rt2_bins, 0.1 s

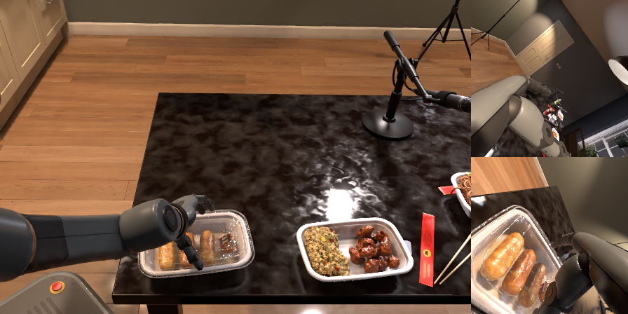R 316 -417 65, 39 -24 -89, 64 77 7, 96, tips 17 -23 117, 30 117 118, 6 110 123, -18 108 121. L 596 106 625, -7 -100 -1, -99 7 10, 96, tips 17 13 122, 29 -106 124, 6 -107 125, -18 -107 121. Camera -63 -870 763, 56 53 -64, 70 -72 2

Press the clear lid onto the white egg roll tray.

0 128 128 128 128 128 128 0 128 128 128 128 128 128 128 128 128 128 128 128 128 128 128 128 128 128 0 128 128 128 128 128 128 128 128 128 128 128 128
